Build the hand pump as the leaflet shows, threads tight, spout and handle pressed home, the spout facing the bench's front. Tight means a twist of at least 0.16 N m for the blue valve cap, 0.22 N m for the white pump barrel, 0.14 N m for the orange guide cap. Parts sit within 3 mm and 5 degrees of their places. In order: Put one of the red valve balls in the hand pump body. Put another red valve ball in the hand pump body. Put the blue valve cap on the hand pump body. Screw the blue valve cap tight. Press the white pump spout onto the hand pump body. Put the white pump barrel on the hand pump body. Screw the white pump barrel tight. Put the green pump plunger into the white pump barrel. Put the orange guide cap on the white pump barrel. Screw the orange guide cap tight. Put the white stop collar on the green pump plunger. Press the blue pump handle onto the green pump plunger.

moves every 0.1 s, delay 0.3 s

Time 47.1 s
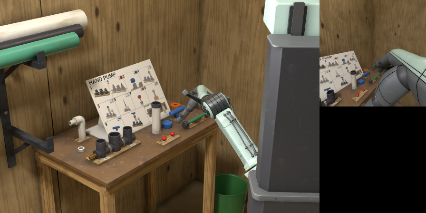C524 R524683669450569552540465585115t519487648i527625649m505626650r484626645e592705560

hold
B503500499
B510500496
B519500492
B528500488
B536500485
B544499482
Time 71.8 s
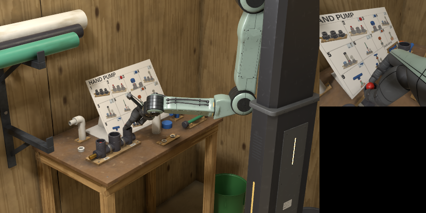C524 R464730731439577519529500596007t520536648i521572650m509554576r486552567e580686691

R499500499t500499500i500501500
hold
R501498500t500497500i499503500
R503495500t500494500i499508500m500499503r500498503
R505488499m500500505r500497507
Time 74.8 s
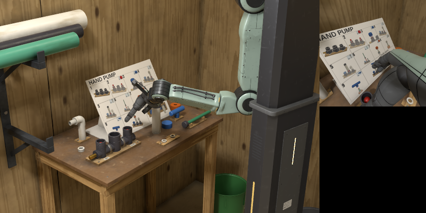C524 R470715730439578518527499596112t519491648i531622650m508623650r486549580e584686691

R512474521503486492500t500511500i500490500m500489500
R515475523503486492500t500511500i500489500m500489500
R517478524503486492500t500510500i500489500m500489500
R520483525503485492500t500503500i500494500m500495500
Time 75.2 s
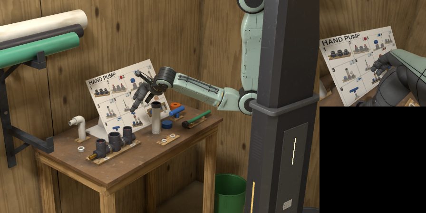C524 R473706736445583510511495599084t519506649i531609650m508609650r486549580e587686691

R522488526503485492500t500502500i500495500m500495500
R523493526503486492500t500503500m500498500
R524499526504486492500t501522497i499489499m500489498r500500497
R524506526504485492500t500501500i500499500m500498500r501500500
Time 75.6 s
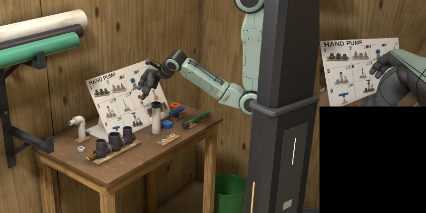C524 R482697746454589502486491599063t519516649i531598650m508598650r486549580e590685688

R524511525503485492500r500500501
R522517524503485492500m500504501
R520522523504486492500
R517527521504486492500
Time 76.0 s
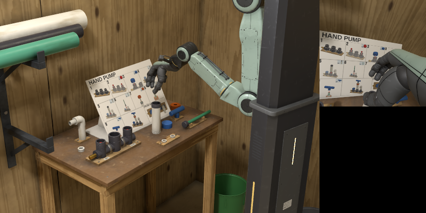C524 R493698758465594496463490592048t520525648i530592649m508592649r487548579e589685686

R515531519504485492500
R512534518504485492500
R509537516504485492500
R507539514504486492500
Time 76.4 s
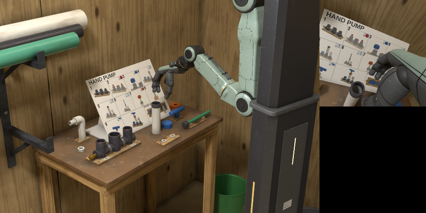C524 R502709768478597494442491581058t519517649i530595650m508594650r486549580e587686685

R505540513504486492500
R502538510504487493500
R500533508503489494500
R500524504502492496500
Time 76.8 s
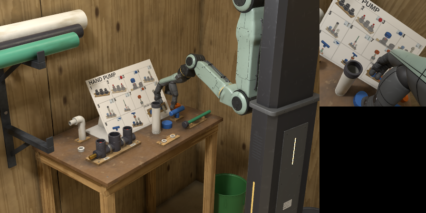C524 R506726775491600496424496565058t519517649i530595650m508594650r486549580e583686689

R500514502502495498500
R500506501
hold
hold
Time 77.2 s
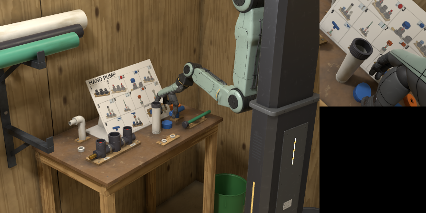C524 R507739778499600499415500552058t519517649i530595650m508594650r486549580e581686693

R500504499
R500509500
R500514500500500499500
R500518500
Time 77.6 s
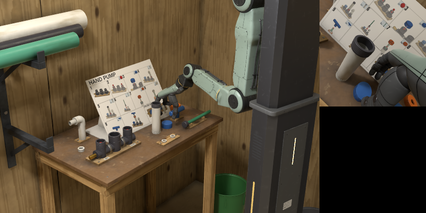C524 R507740778499600500414499551058t519517649i530595650m508594650r486549580e580686693

R500518499
R500514500
R500509500
R500505500
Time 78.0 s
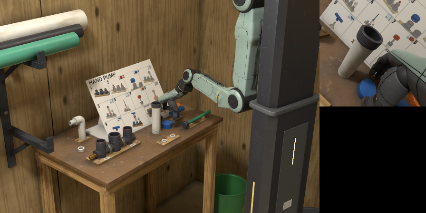C524 R507747778500600500414500551058t519517649i530595650m508594650r486549580e580686694

hold
R500500500
hold
hold
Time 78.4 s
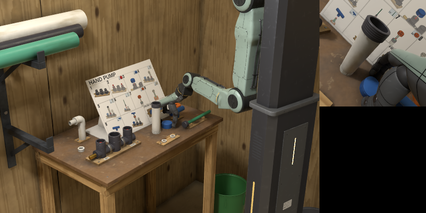C524 R507751778500600500414500551058t519517649i530595650m508594650r486549580e580686694

Rt500506500i500497500m500497500
R500501500t500507500i500495500m500495500
hold
Rt500505500i500496500m500496500
R501501500t500499500i500496500m500501500
Ri500496500m500501500
Rt501511498m500495499r500500499
